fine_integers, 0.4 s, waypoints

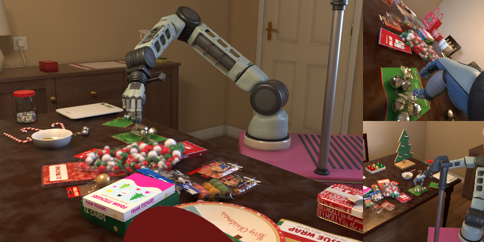R 712 353 63, -1 15 -99, -2 99 15, 33, tips 12 17 104, 20 62 105, 5 62 105, -9 34 54, -18 33 48. Camera 441 1573 387, 10 -96 -26, -99 -11 1
71195,35294,6322,320,-31256,-2430,3304,1232,1653,10397,1985,6217,10520,541,6217,10505,-853,3358,5365,-1822,3313,4820

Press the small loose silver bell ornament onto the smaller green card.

83657,36196,7267,-6878,-30730,-748,3445,1224,1646,10395,1983,6318,10518,504,6295,10487,-854,3369,5493,-1797,3283,4919
